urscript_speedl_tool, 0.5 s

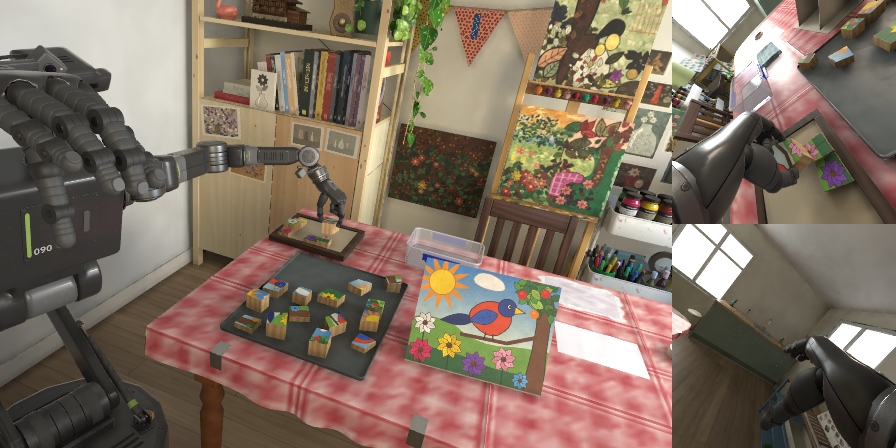R -159 151 320, 56 77 -31, 70 -63 -32, 96, tips 15 -12 123, 21 106 124, 4 106 125, -13 107 122, -28 104 102. L 57 615 1383, 0 100 0, -94 0 35, 26, tips 15 -18 124, 15 -75 126, 6 -44 66, -10 -41 59, -21 -41 54. Base. Camera 702, 5 41 91, 99 -12 0

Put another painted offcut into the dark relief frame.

speedl(in_tool([-0.001, 0.000, 0.000, 0.00, 0.00, 0.00]), a=5) # right
rq_move(0) # right
set_thumb([0.000, 0.000, 0.000]) # right
set_index([0.000, 0.000, 0.000]) # right
set_middle([0.000, 0.000, 0.000]) # right
set_ring([0.000, 0.000, 0.000]) # right
set_little([0.000, 0.000, 0.000]) # right
speedl(in_tool([-0.006, 0.000, 0.007, 0.02, 0.00, 0.05]), a=5) # left
rq_move(225) # left
set_thumb([0.000, 0.000, 0.000]) # left
set_index([0.000, 0.000, 0.000]) # left
set_middle([0.000, 0.000, 0.000]) # left
set_ring([0.000, 0.000, 0.000]) # left
set_little([0.000, 0.000, 0.000]) # left
set_base([0.000, 0.000, 0.000])
